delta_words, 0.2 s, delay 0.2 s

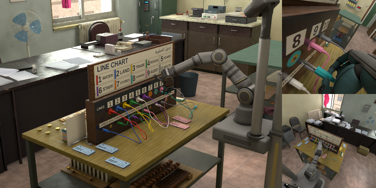R 150 784 2288, -30 93 23, 62 0 79, 2, tips 16 28 90, 15 48 91, 6 37 53. Base. Camera 942, 0 32 95, 100 1 0

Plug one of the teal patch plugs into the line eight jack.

R left 6 down 2 away 3 tipaway 0 close 2t503524484i506476479m500500500 B500500500
